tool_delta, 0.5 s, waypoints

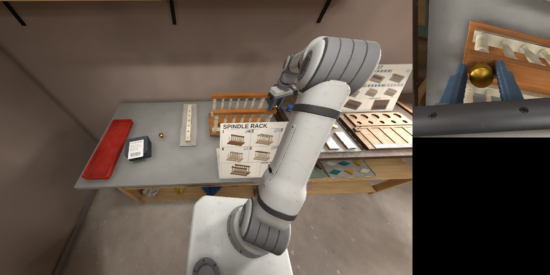R 368 487 593, 0 100 0, -94 0 -34, 36. Base. Camera 706, 0 79 62, 100 0 0

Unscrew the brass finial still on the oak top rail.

R500500500500499487464
